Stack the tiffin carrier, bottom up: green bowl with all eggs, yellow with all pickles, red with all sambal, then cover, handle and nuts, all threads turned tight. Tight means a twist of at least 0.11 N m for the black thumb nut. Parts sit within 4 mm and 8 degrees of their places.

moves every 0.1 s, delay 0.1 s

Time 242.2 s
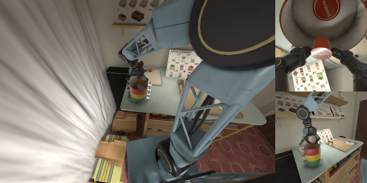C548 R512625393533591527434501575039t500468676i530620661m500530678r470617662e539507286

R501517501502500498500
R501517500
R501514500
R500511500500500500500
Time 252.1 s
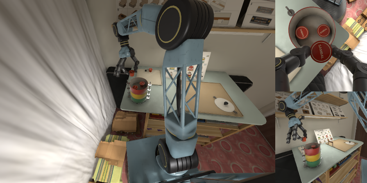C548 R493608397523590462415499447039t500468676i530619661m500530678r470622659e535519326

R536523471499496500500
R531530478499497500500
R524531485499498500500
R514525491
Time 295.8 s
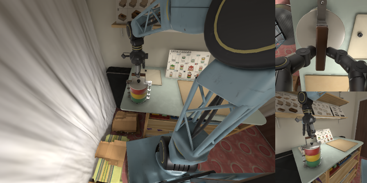C548 R505606388505600501512498599016t500479675i530608670m500518678r470595677e544506284

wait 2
R501502500
R501505500
R501507500
R500507500
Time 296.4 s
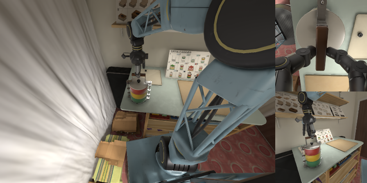C548 R506607388505600501512498599016t500479675i530608670m500518678r470595677e544506285

hold
R500504500
hold
hold
R500501500
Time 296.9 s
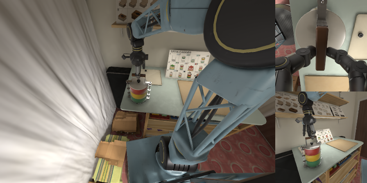C548 R506608388505600501512498599016t500479675i530608670m500518677r470595677e544506285

R500498500
R500496500
R500494500
R500495500
hold
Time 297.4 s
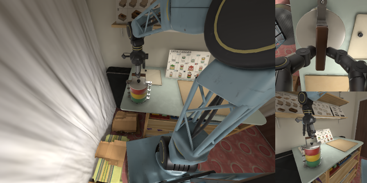C548 R506606388505600501512498599016t500479675i530608670m500518677r470595677e544506284

hold
hold
R500502500
R500505501
R500507501
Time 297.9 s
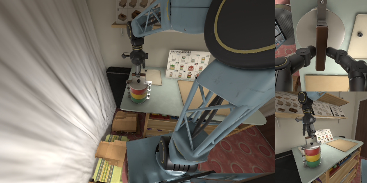C548 R506606388505600501512498599016t500479675i530608670m500518677r470595677e544506284

R500507500
hold
R500501500
hold
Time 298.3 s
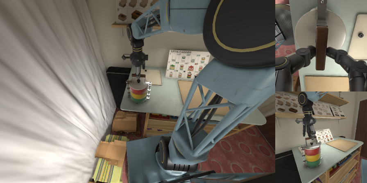C548 R506609388505600501512498599016t500479675i530608670m500518677r470595677e544506285

hold
Rt500506498m500490497
Rt500499500m500499500
Rm500501500
hold
Rt500499500m500501500
hold
Rt500495500i500501499m500505500r500502499
Rt500494500i500508494m500506500r500516491
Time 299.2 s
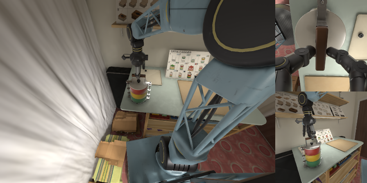C548 R505609388505600501512498599021t500476676i530608670m500521678r470595677e544506285

Ri500511492r500520488
Rt500498500i500510492r500520487
R500497500i500506495r500515490
R500491500i500505496r500510492
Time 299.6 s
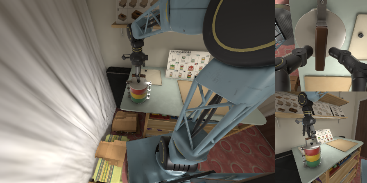C548 R505609388505600501512498599032t500471676i530614666m500526678r470615664e544506285

R501484502r500507495
R502477506
R506477517i500505496
R511483533500499500500i500505496r500501499
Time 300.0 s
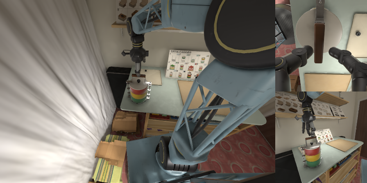C548 R506600391505600502512498599032t500471676i530619662m500526678r470624657e545506286

R515498545i500505496e508507540
R516514548499499501500i500505496
R515528544500499501500
R513537538500498501500
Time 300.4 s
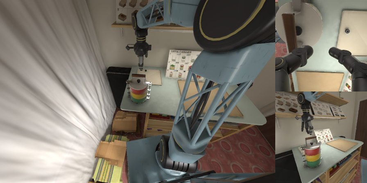C548 R512602408505600500510499599032t500471676i530624658m500526678r470625657e547509298

R512542534i500502498
R512545532501498501500
R511546530501498501500
R510547528501498501500
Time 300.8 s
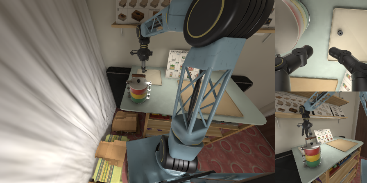C548 R517619422504600500508500600032t500471676i530623659m500526678r470625657e550514316

R510548527501498501500
R511548527501498501500e510519536
R511548526501497501500
R510548526501497502500
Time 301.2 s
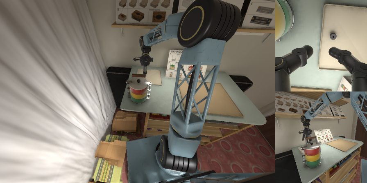C548 R521639433502600500505500600032t500471676i530623659m500526678r470625657e553522331

R509547524
R508544520501498501500
R505536513
R502525506
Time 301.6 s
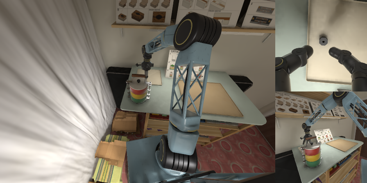C548 R525658442501600499501501600032t500471676i530623659m500526678r470625657e556531345

R500514501
hold
R501502500500500500500
hold
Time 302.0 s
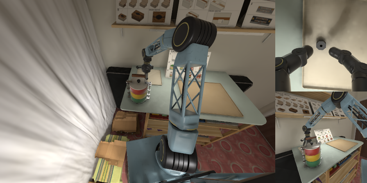C548 R525663443501600500501500600032t500471676i530623659m500526678r470625657e556534349

R500500500
R500502500t500498500m500502500
R500507501500500501500
R501512501
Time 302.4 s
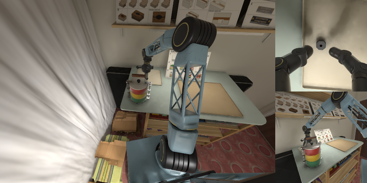C548 R525664444501600500501500600034t500471676i530623659m500527678r470625657e556534350

R501515501
R500513500
R500510500
R500507500
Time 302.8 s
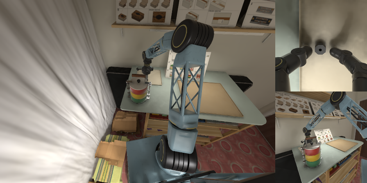C548 R526669444500600500501500600036t500469676i530623659m500528678r470625657e556537352

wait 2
R500500500
hold
Rt500503500i500502498m500497500
Rt500505500m500495500
hold
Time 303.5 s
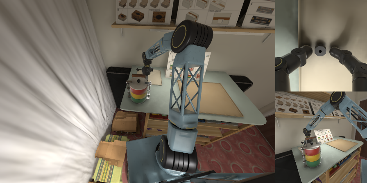C548 R526670444500600500501500600034t500470676i530623659m500527678r470625657e556537353

Rt500505500m500495500
Rt500505500m500495500
Rt500505500m500495500
Rt500505500m500495500
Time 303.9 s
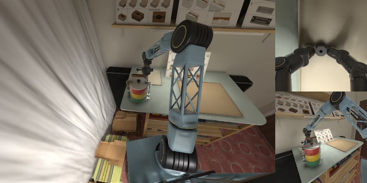C548 R526670444500600500501500600023t500476676i530622659m500521678r470625657e556537353

Rt500502499i500502498m500496498r500499501
Rt500506498i500499500m500490496r500494505
Rt500510496i500495504m500483493r500493506
R500497499t500511496i500493506r500492506
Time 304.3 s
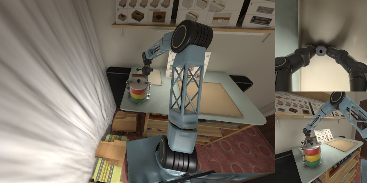C548 R526670444500600500501500600020t500477676i530619662m500520678r470622659e556537353

R499492499500499500500t500511496i500494505m500483494r500492506
R496483496i500495503r500492506
R491474493500498500500i500495503r500492505
R485464488500497500500r500492505e498484480
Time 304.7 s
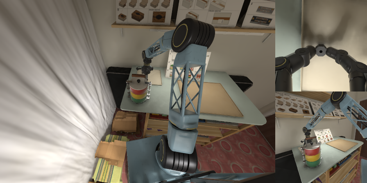C548 R524664442500600500499500600019t500477675i530607671m500519678r470611668e555534349

R480457483500496500500i500502499r500492505
R477454479500495500500r500492505
R474454478499494500500i500504497r500492505
R473455478499493500500r500493504
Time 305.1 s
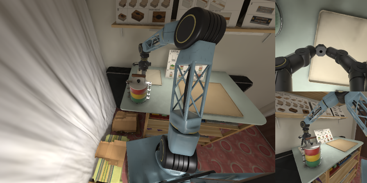C548 R516648436500600501494499600019t500477675i530606671m500519678r470603673e554528341

R473455478499492500500
R473454477499492500500
R474454477499492500500
R475455477499491500500
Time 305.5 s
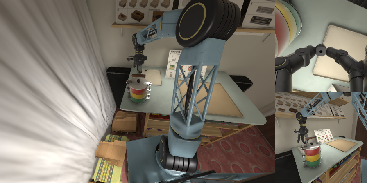C548 R505629426500600500483500598019t500477675i530602674m500519678r470597676e550520329

R475455476499489500500
R475456473499488500500
R474460469499487500500
R475467463499485500500
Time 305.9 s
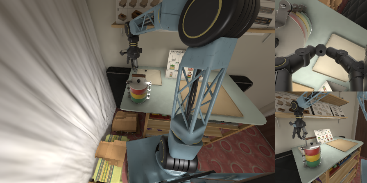C548 R493609414500600500465500594019t500477675i530602674m500519678r470597676e547514314

R476477456499483500500
R479491454499484500500
R483506457499486500500
R488515468499490500500
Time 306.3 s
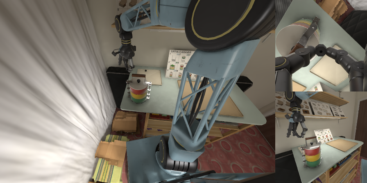C548 R485603398500600500447500585019t500477675i530602674m500519678r470597676e545510304

R494516483499494500500
R498512494
hold
hold
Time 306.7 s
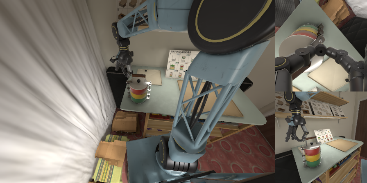C548 R483609391500600499440501580019t500477675i530602674m500519678r470597676e544509298

hold
R501506500
R502512500501500501500
R501516500
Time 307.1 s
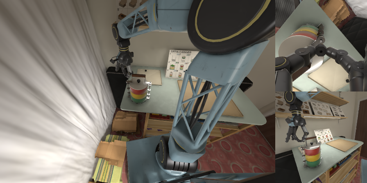C548 R483611391500600500440500580019t500477675i530602674m500519678r470597676e544509299

R501516500e504501505
R501515500
R501513500
R500510499
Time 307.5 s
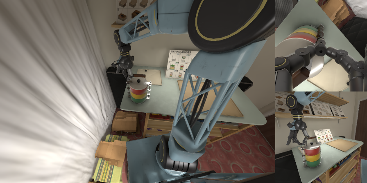C548 R483617391499600500440500580019t500477675i530602674m500519678r470597676e545509301

R500508500
R500507500
R500505500
R500503500
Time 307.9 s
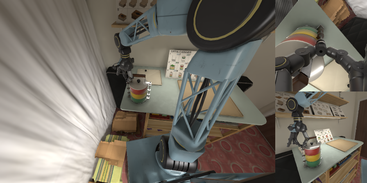C548 R483620391499600500440500580019t500478675i530602674m500519677r470597676e545510302

hold
hold
R500503500500512500500
R501503500500524500500
R501503500500534500500
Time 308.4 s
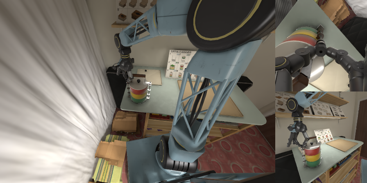C548 R483621391499600500445499584018t500478675i530602674m500519677r470597676e545510302

R500503500500540500500
R500503500500543500500
R500503500499544500500
R500503500499544500500
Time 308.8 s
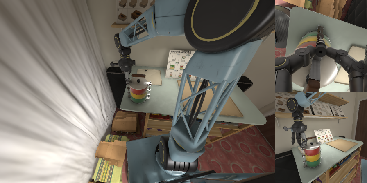C548 R483621391499600501503499600018t500478675i530602674m500519677r470597676e543509301

R500503500500544500500
R500503500500544500500
R500503500500544500500
R500503501500533500500
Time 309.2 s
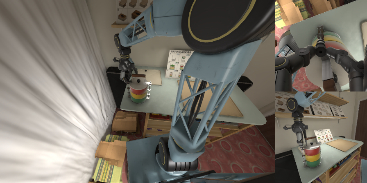C548 R483621391500600501562500579018t500477675i530602674m500519677r470597676e541509300

R500503501500516500500
R500503501
hold
Ri500506497m500485495
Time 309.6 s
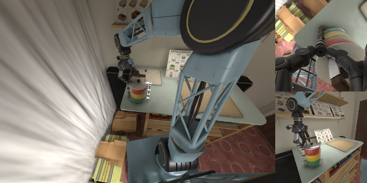C548 R483621391500600501577500564018t500477675i530601674m500519677r470597676e541509300

Rt500505499i500503498m500493498
Rt500499500i500499500m500499500
Ri500496502m500501500
Rt500499500i500499501
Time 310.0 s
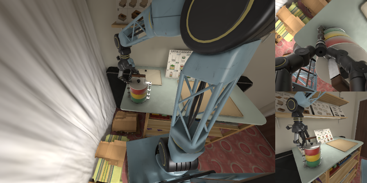C548 R483621391500600501577500564021t500476676i530602674m500520678r470597676e541509300

Rm500501500
Rt500499500i500503499m500502500r500503498
Rt500498500i500503498m500503500r500505497
hold
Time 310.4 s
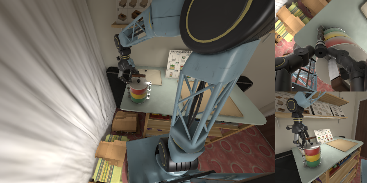C548 R483621391500600501577500564024t500474676i530604673m500522678r470599674e541509300

hold
Ri500507495r500507497
R500500500500492500500i500512492m500501500r500514492
R500500500500478499500i500517488r500515490
R500500500500466499500i500513490r500512490
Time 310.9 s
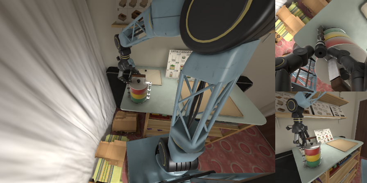C548 R483621391500600501575500567027t500473676i530606672m500524678r470609670e541509300

R500500500500460500500i500506495r500509493
R500500500499457500500i500505496r500508493e506501504
R500500500499456500500r500508493
R501500500500456500500r500505496
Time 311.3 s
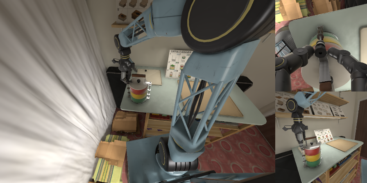C548 R483621391500600500529500596028t500473676i530615666m500524678r470619662e542509301

R500499500500456500500i500505495r500505496
R500499500500456499500i500505495r500503497
R500500501499458499500
R500500500499463500500i500503497
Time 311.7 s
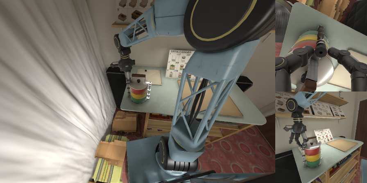C548 R483621391500600500466500594028t500473676i530619662m500524678r470624658e544510302

R500500500500471500500r500503497
R500500500500483500500i500503497
Ri500507494
hold
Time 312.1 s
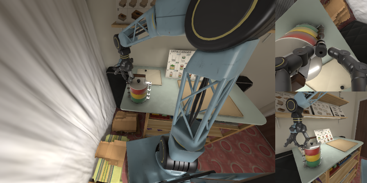C548 R483621391501600500430501572028t500473676i530618663m500524678r470622660e545510303

Ri500508493
R500500500500502500500t500502500i500503497m500499500r500503497
R500499501500505500500t500505500m500496500
R500498501500512501500
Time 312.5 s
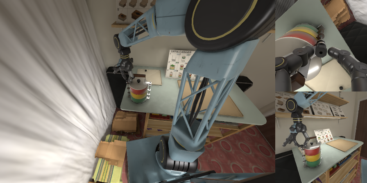C548 R483621391501600500430501572028t500473676i530625657m500524678r470622660e545510303

R500498500501526501500t500505500m500496500
R500499500501538500500t500502500m500499500r500503497
R499500500500543500500t500504498i500496503m500495498r500501499e499499500
R499500501500544500500t500507497i500493506m500490496r500497502
